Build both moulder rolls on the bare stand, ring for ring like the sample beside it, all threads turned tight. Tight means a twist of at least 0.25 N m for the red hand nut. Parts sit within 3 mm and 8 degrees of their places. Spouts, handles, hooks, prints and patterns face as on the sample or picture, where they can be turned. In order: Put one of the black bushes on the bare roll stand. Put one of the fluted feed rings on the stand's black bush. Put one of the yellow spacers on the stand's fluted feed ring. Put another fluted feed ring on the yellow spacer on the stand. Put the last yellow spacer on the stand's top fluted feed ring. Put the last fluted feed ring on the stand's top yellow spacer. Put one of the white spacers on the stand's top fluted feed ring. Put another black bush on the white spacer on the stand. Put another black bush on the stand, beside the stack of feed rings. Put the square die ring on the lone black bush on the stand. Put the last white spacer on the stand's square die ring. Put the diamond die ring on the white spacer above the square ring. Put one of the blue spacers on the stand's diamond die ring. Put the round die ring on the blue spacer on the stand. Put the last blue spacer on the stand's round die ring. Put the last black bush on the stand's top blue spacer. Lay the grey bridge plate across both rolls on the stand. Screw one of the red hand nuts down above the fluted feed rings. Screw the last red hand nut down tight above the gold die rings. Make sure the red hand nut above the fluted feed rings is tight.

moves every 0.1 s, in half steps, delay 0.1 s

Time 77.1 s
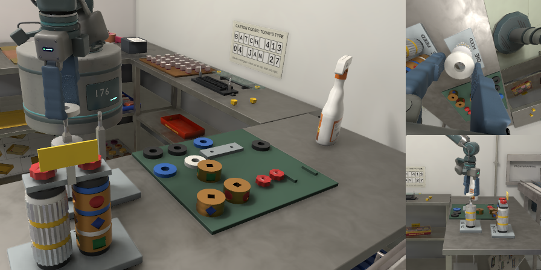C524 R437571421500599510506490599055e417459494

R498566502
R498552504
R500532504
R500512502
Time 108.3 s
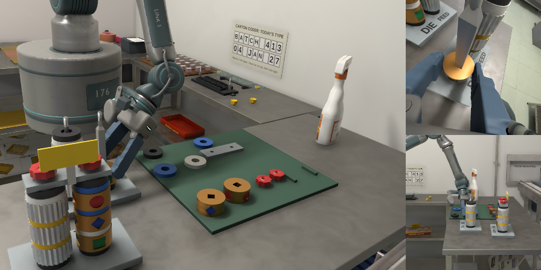C524 R445607429445567450429493570058e454479497

R500500503500500500506
hold
hold
hold
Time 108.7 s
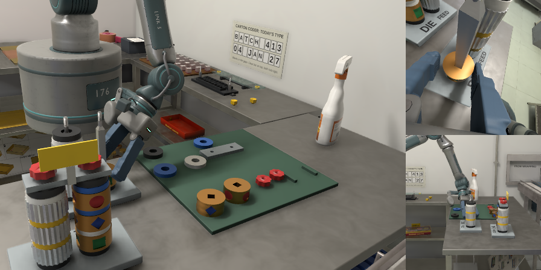C524 R446607429444567450429493570064e454480497

hold
R497496503
R498492507
R505484517
R519476529
R540466542
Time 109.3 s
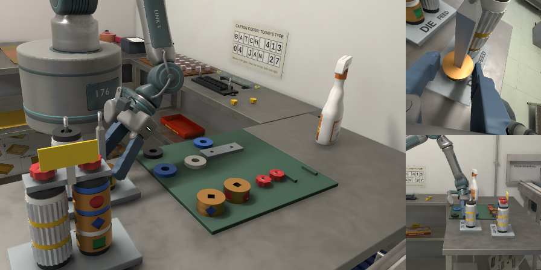C524 R446605431445567450429493570064e455477499

R558460555
R572466564
R580476565501500501496
R586490562501498501500
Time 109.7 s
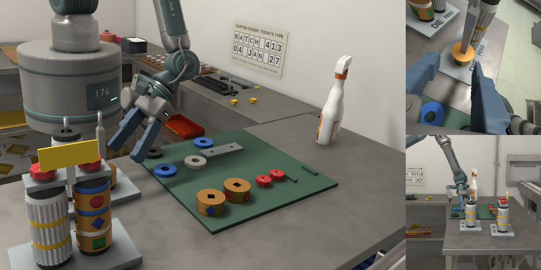C524 R458599441445567450429493570064e461473508

R589498559
R590506558500498500500
R590510556500498500500
R588514555
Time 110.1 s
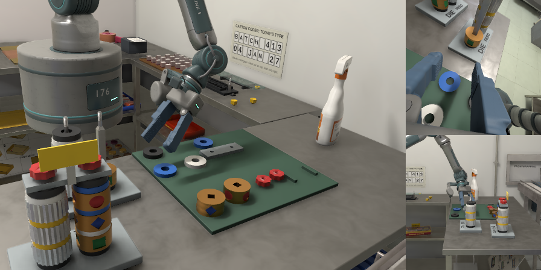C524 R477599453445566449428492569060e471477517

R584516551500498500500
R569516543
R551516532
R529512520
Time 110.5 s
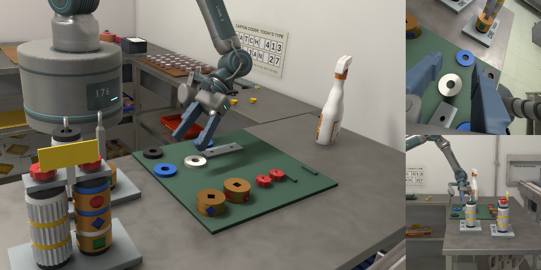C524 R492603462445566449427492568060e479484524

R514510509
R503504503
hold
hold
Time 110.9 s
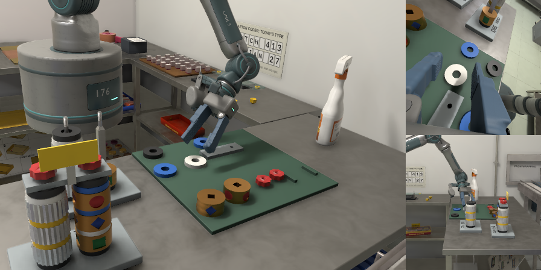C524 R496605464445566449427492568060e480486524

hold
hold
R497498500
R497498497
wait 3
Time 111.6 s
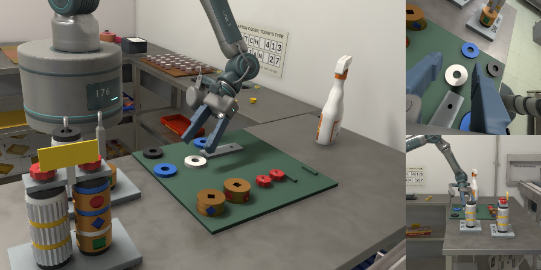C524 R496605463445566449427492568060e480486524

R497518500
R497536500
R497542500
R499534501
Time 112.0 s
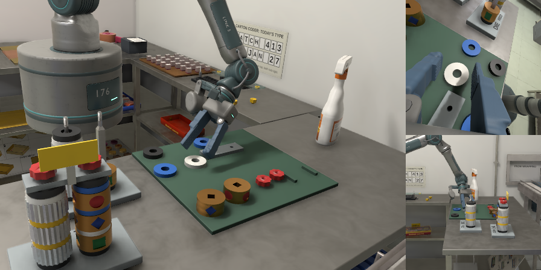C524 R495611463445566449427492568060e482490523

R499526501
R499522501
R499512501
hold
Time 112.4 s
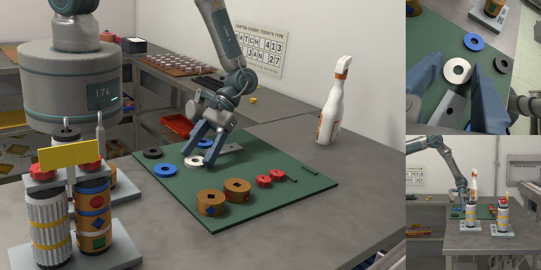C524 R496615463445566449427492568060e483494522

R499500501
hold
R497500500501498499490
R497500500501498499490
R497500500501500501481
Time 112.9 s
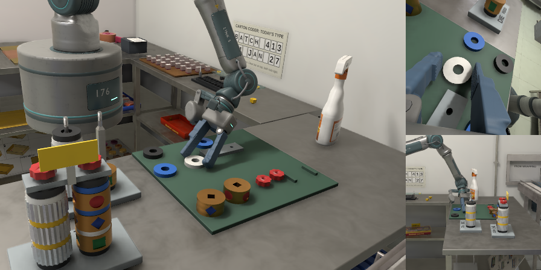C524 R495616463446567449427493568060e483494522

hold
hold
hold
hold
hold
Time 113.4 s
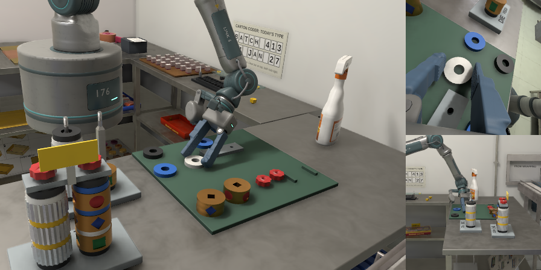C524 R496616463446566448427493568055e483494523

R494478502
R492454500
R481424487500504500500
R462408475500508500500
R443404460500516500500
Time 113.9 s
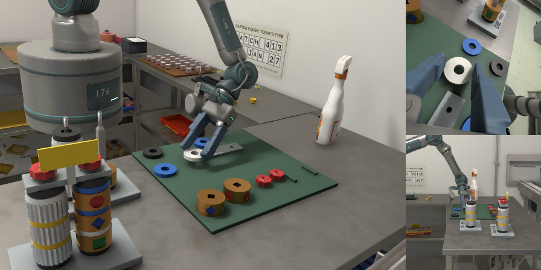C524 R492603461444566450428492569055e478484522

R428412452500524500500
R423420447500528500500
R420422448500528500500
R420420449499526502500
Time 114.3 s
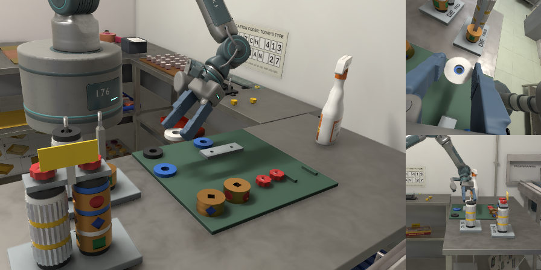C524 R480589452438567459439492579055e467473515

R422420448499526502500
R422422448499526502500
R422424448499526502500
R419430447497526501500
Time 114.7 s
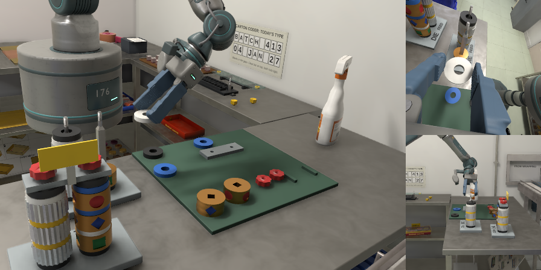C524 R464573441431567471455492589055e456466509

R420438446497524501500
R431464454499520502500
R448490464500512500500
R471510481
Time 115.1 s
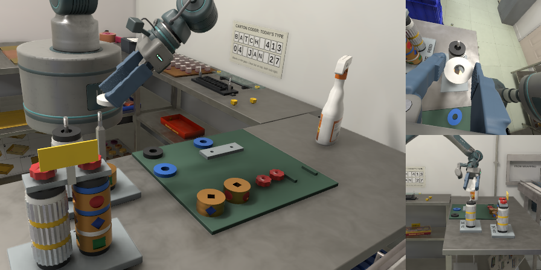C524 R449564431428567482470492595055e448465503

R487514494
R499510504499500502500
hold
hold
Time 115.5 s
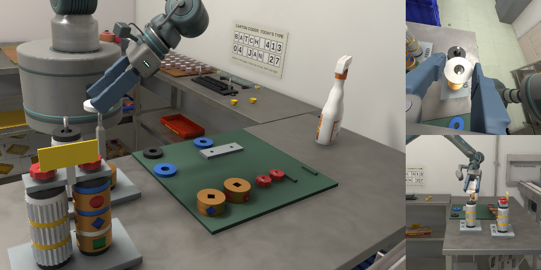C524 R446567429427566483471492595055e448467502

hold
hold
R499496502498500499500
R499506504
R499526504
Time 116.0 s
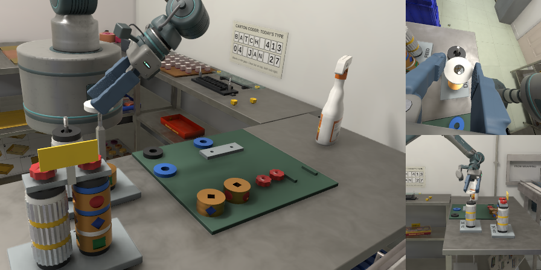C524 R446567429427566483471493595055e448467502

R499544504
R501554504
R501562504501500498500
R499570504
